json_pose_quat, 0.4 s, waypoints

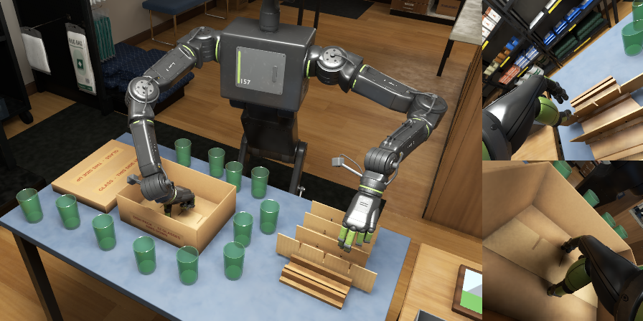R 466 -144 17, -1 2 -100, -99 16 1, 88, tips 15 -5 124, 24 98 126, 6 98 125, -10 40 66, -22 39 60. L 540 382 162, 5 0 -100, -98 18 -5, 20, tips 15 -29 124, 23 -64 125, 7 -64 126, -10 -40 66, -22 -39 60. Base. Camera 1361 344 981, -77 -24 -60, -33 95 3
{"right": {"position": [0.466, -0.144, 0.017], "rotation": [0.003, -0.647, 0.762, 0.012], "gripper": 0.088, "thumb": [0.015, -0.005, 0.124], "index": [0.024, 0.098, 0.126], "middle": [0.006, 0.098, 0.125], "ring": [-0.010, 0.040, 0.066], "little": [-0.022, 0.039, 0.060]}, "left": {"position": [0.540, 0.382, 0.162], "rotation": [0.021, -0.641, 0.767, -0.015], "gripper": 0.020, "thumb": [0.015, -0.029, 0.124], "index": [0.023, -0.064, 0.125], "middle": [0.007, -0.064, 0.126], "ring": [-0.010, -0.040, 0.066], "little": [-0.022, -0.039, 0.060]}, "base": [0.000, 0.000, 0.000]}

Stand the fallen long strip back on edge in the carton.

{"right": {"position": [0.465, -0.144, 0.014], "rotation": [0.002, -0.647, 0.763, 0.012], "gripper": 0.065, "thumb": [0.015, 0.007, 0.124], "index": [0.024, 0.087, 0.126], "middle": [0.006, 0.086, 0.126], "ring": [-0.010, 0.041, 0.066], "little": [-0.021, 0.040, 0.059]}}
